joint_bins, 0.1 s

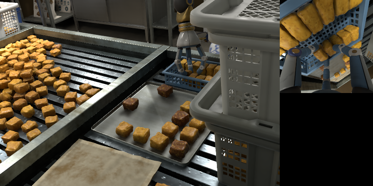R joints 74 19 61 131 9 26 -56, 445 -40 55, 31 27 -91, 78 48 41, 44, tips 0 -32 146, 24 14 145, -26 16 146. Torso joints 388. Base. Camera 1372 419 590, -68 -52 -51, -56 82 -10

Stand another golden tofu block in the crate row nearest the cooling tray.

135 127 134 131 132 124 123 73 128 128 128 128 128 128 128 128 128 128 128 128 128
